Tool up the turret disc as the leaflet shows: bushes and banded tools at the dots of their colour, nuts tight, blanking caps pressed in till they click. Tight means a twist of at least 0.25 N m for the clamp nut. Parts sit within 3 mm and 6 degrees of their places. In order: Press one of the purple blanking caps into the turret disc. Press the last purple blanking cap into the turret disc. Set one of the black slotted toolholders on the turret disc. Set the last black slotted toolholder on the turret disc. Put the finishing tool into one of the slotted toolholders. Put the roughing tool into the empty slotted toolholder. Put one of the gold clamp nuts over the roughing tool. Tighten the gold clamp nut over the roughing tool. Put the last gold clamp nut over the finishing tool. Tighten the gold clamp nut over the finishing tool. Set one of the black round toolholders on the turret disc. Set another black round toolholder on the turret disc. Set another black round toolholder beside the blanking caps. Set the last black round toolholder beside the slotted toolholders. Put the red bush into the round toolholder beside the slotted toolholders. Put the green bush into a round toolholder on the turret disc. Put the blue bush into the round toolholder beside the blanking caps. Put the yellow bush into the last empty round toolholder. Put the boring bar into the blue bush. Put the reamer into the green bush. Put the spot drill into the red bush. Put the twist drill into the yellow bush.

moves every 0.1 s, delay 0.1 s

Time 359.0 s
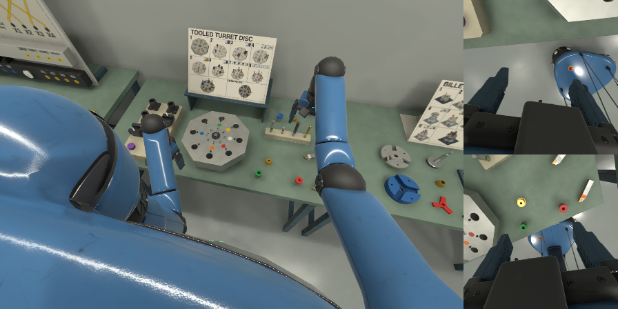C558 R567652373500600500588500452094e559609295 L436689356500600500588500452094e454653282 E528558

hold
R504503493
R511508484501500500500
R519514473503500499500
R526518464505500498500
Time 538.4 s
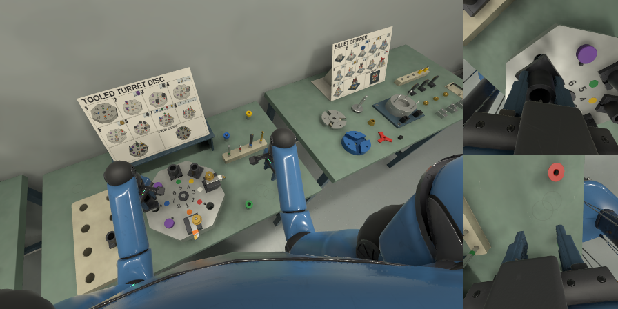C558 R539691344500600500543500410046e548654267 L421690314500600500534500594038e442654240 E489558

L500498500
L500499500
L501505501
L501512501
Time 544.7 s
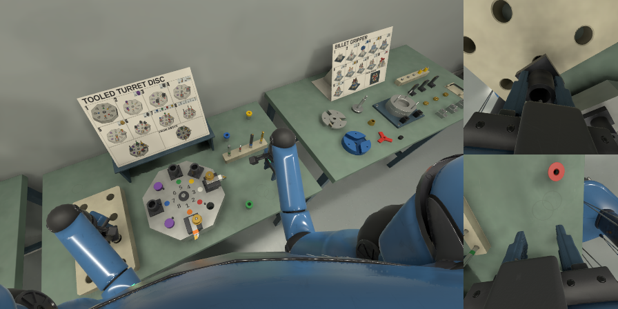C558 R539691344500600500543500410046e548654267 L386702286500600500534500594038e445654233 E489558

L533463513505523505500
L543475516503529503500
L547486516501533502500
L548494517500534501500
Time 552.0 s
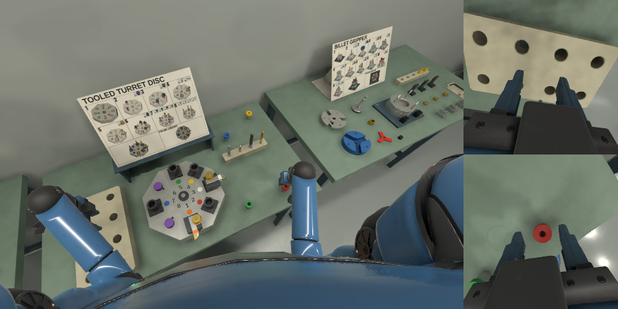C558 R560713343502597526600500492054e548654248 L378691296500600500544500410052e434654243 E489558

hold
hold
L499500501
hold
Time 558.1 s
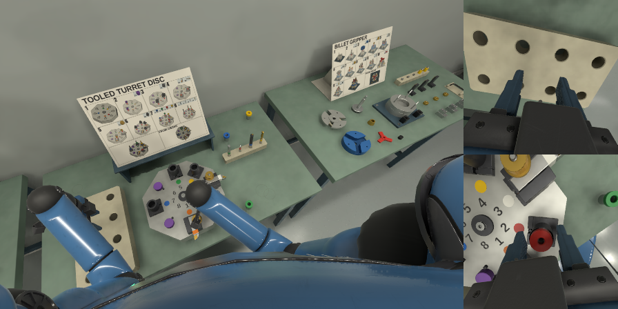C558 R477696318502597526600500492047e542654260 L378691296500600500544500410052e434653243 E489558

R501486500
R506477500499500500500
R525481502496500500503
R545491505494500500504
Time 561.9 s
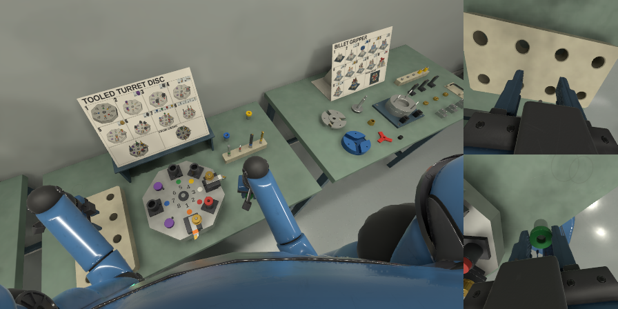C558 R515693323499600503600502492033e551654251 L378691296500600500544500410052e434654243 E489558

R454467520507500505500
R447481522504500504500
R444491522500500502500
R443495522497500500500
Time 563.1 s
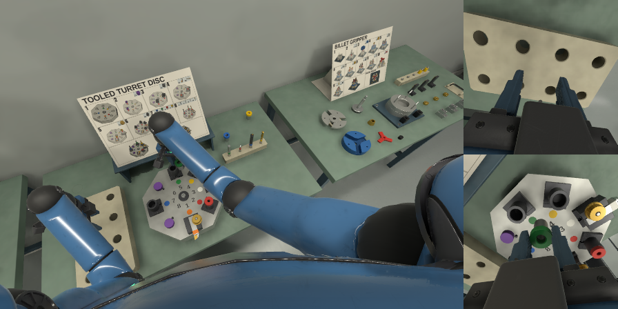C558 R445679350501600500600499492033e505632296 L378691296500600500544500410052e434653243 E489558

R477513509
R490510504
hold
hold
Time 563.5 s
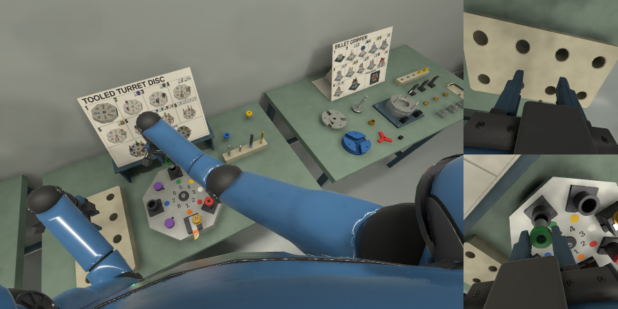C558 R436684354500600500600500492033e496621301 L378691296500600500544500410052e434653243 E489558

R501500500
hold
R500503500
R501510500
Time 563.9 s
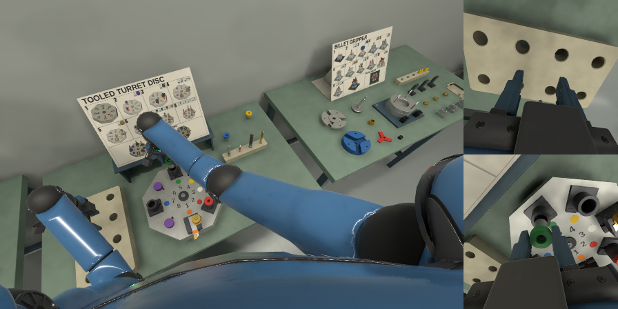C558 R436684354500600500600500492033e496621301 L378691296500600500544500410052e434654243 E489558

R502514500
R501513500
R500513500
R501517500
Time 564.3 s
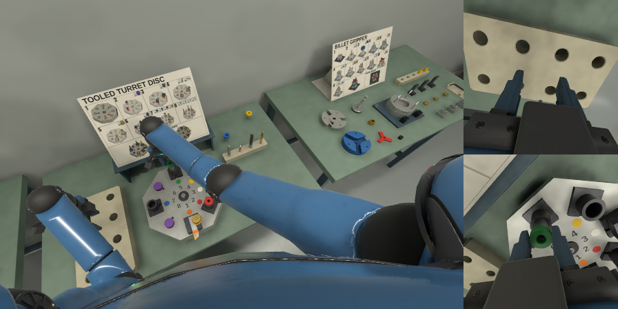C558 R436690354500600500600500492033e496620302 L378691296500600500544500410052e434653243 E489558

R501517501
R500514501
R501509500
R501504500
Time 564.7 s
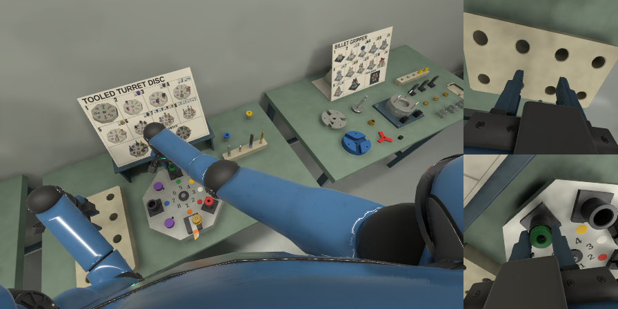C558 R436697354500600500600500492033e494618303 L378691296500600500544500410052e434654243 E489558

R501503500
hold
hold
R501503500500500500514
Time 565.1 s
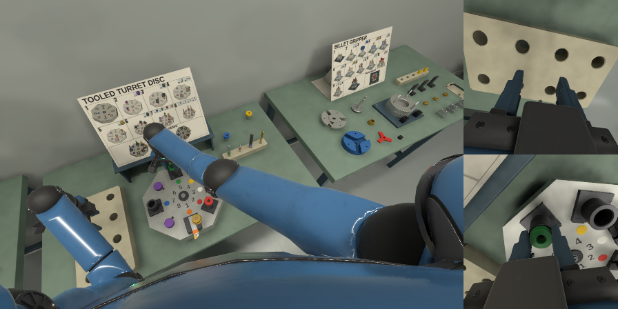C558 R436697354500600500600500492033e494617304 L378691296500600500544500410052e434654243 E489558

hold
R501502500
R501501500
hold
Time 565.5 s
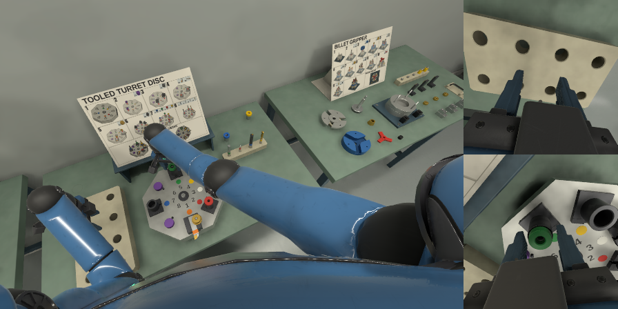C558 R436697354500600500600500492047e494617303 L378691296500600500544500410052e434653243 E489558

R501496500
R504485500
R511475500
R531480501
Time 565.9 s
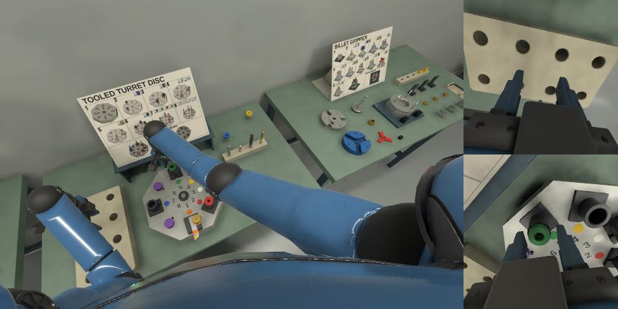C558 R438693354500600500600500492047e496620302 L378691296500600500544500410052e434653243 E489558

R550490503500500500503
R561499504
R564504505
R564506504
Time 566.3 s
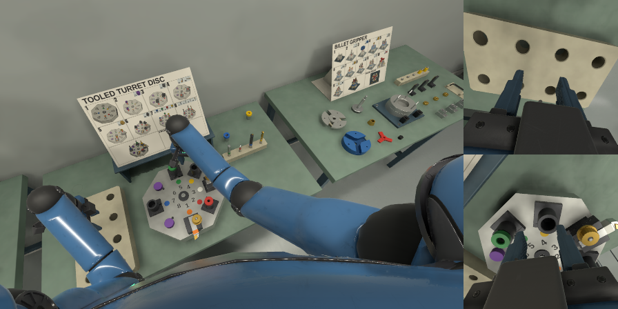C558 R456689356499600501600501492047e511634297 L378691296500600500544500410052e434653243 E489558

R564507504
R564507504
R564507504
R564507504
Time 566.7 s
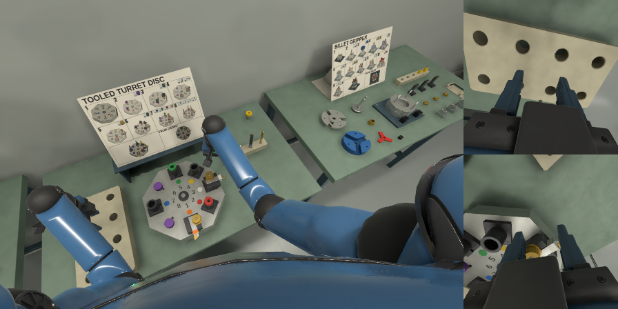C558 R487692358499600500600501492050e527644290 L378691296500600500544500410052e434653243 E489558

R564507504500500499503
R562507504
R560507504
R548505504
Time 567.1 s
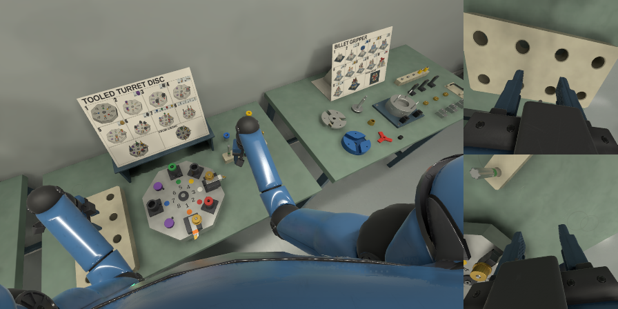C558 R515695359499600500600501492053e538649285 L378691296500600500544500410052e434654243 E489558

R534504503
R518502501
hold
R501500500
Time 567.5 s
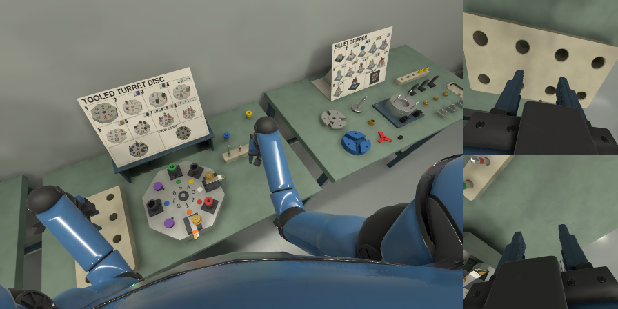C558 R528696360500600500600500492053e543650283 L378691296500600500544500410052e434654243 E489558

R500500500
hold
B500497505
B501492515
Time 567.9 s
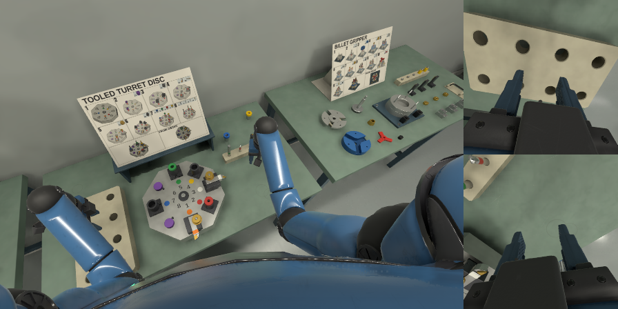C558 R528696360500600500600500492053e544650283 L378691296500600500544500410052e434654243 E489558

B502485527
B503479538
B504474548
B506470556
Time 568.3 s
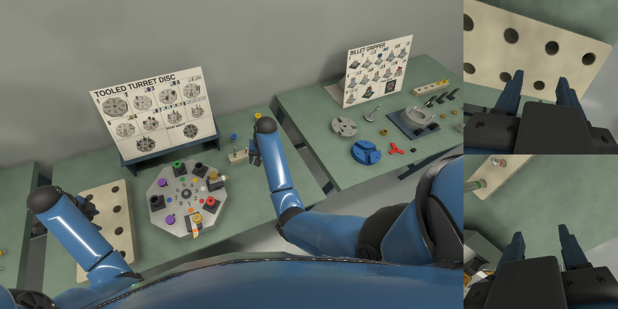C558 R528696361500600500600500492053e544650282 L378691296500600500544500410052e433654244 E489558

B507465563
B507463569
B507461574
B508460576
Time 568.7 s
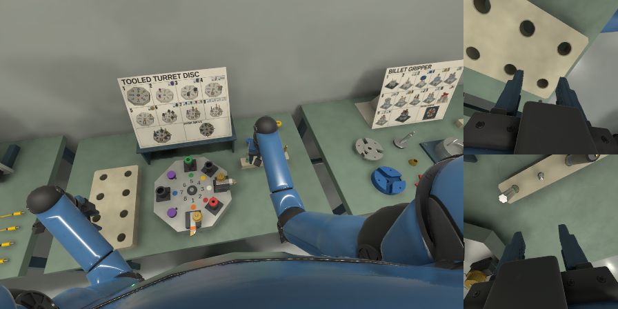C558 R528696360500600500600500492053e543650281 L378691296500600500544500410052e432654244 E489558

B508460575
B507461573
B507463570
B506465565
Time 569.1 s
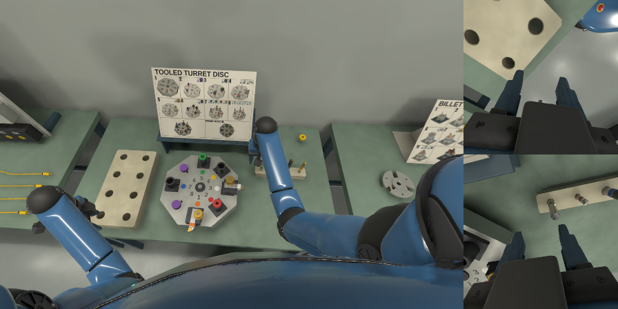C558 R528696360500600500600500492053e543650281 L378691296500600500544500410052e432654244 E489558

B505469557
B504474548
B504480539
B502485528
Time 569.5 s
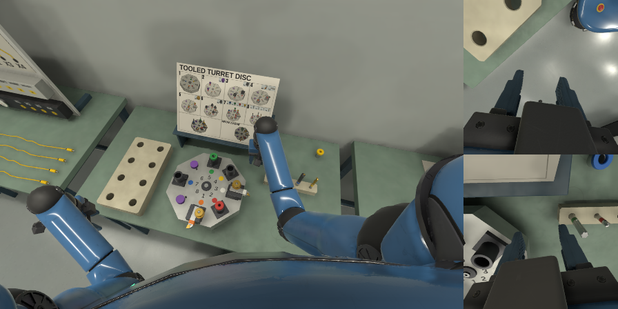C558 R527696360500600500600500492053e543650282 L378691296500600500544500410052e432653243 E489558

B501491517
hold
hold
R513501495 B500500500
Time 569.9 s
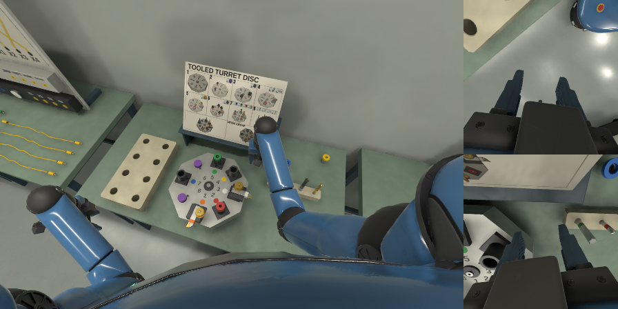C558 R527696360500600500600500492053e543650283 L378691296500600500544500410052e434653243 E489558

R530503492
R545505492
R555507496500499500500
R556508510
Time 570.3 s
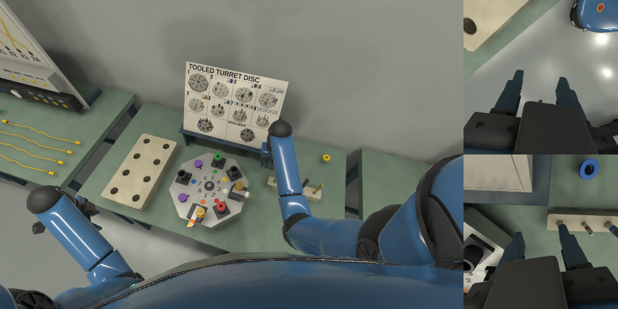C558 R543698358500600500600500492053e547651279 L378691296500600500544500410052e434653243 E489558

R550510525
R538519534500499499500
R527528535
R516530523
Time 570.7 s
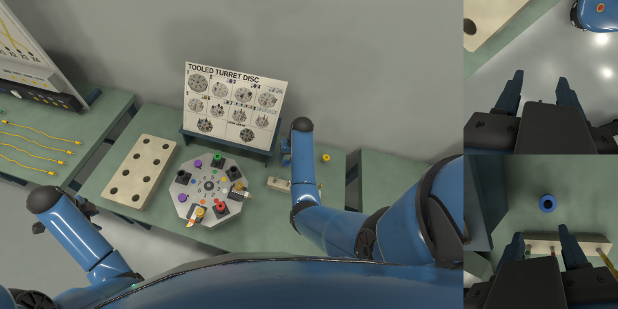C558 R563705368500600500600500493053e553648287 L378691296500600500544500410052e434653243 E489558

R506526510
R501514502
R500503500
hold
